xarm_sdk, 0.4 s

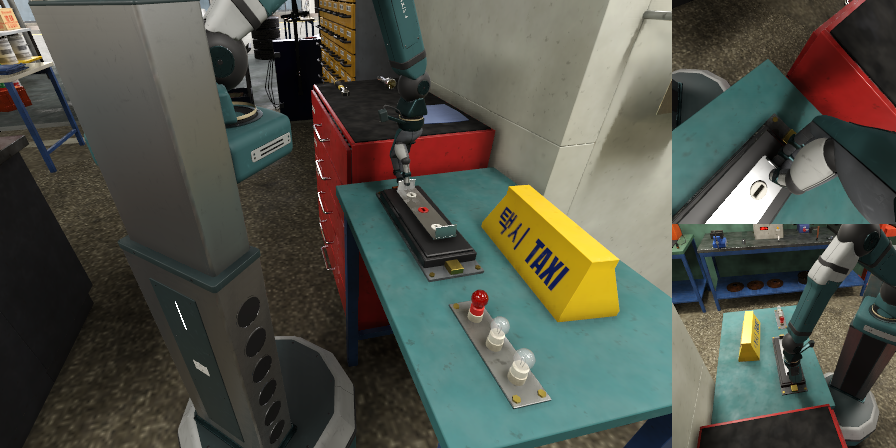R 386 -255 68, -44 -41 -80, 58 55 -60, 4, tips 15 36 124, 21 55 126, 4 56 125. Base. Camera -419 -533 499, 71 43 -56, 51 -86 -3
arm.set_servo_cartesian([385.7, -255.2, 68.2, -142.9, -0.3, 133.2])
arm.set_gripper_position(38)
arm.move_thumb(15.1, 36.3, 123.9)
arm.move_index(20.6, 54.9, 125.5)
arm.move_middle(4.0, 56.1, 125.0)
base.move(0.0, 0.0, 0.0)

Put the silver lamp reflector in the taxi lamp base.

arm.set_servo_cartesian([386.6, -254.7, 63.2, -142.9, -0.3, 133.2])
arm.set_gripper_position(0)
arm.move_thumb(15.5, 45.1, 121.0)
arm.move_index(20.2, 49.2, 123.5)
arm.move_middle(4.1, 54.2, 123.4)
base.move(0.2, 0.0, 0.0)
